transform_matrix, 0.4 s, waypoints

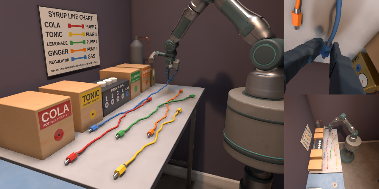R 660 -127 85, 25 -23 -94, 89 43 13, 19. Base. Camera -217 977 382, 69 -67 -28, -70 -72 0
matrix: -0.375 0.894 0.246 0.660 0.874 0.429 -0.229 -0.127 -0.311 0.129 -0.942 0.085; gripper: 0.019
base: 0.000 0.000 0.000

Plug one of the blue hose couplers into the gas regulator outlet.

matrix: -0.768 0.563 0.305 0.693 0.559 0.822 -0.110 -0.152 -0.313 0.086 -0.946 0.094; gripper: 0.000
base: 0.001 0.000 0.000
